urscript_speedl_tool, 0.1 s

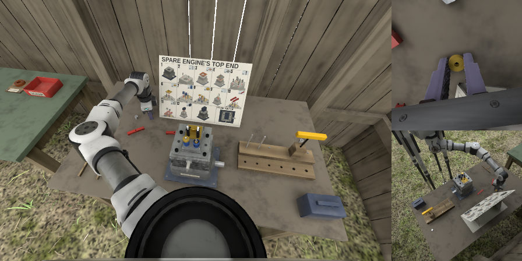R -233 677 588, 1 100 0, -20 0 98, 20. Base. Head 0 54. Camera 695, 0 81 59, 100 0 0

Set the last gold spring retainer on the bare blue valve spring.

speedl(in_tool([-0.017, -0.072, -0.115, 0.00, 0.01, 0.09]), a=5)
rq_move(254)
set_base([0.000, 0.000, 0.00])
set_head([0.00, 0.00])
